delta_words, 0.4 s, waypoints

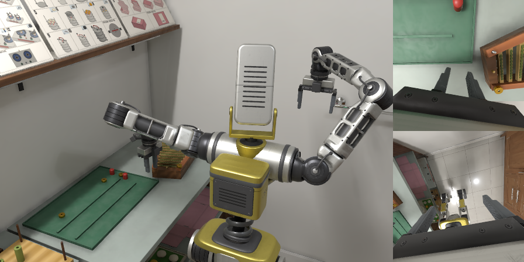R 462 526 1340, 0 100 0, 90 0 -44, 110. L -215 853 1442, 0 100 1, 62 -1 79, 38. Base. Camera 960, 0 42 91, 100 1 0

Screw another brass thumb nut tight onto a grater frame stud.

L left 59 near 39 ccw 32 B500500500
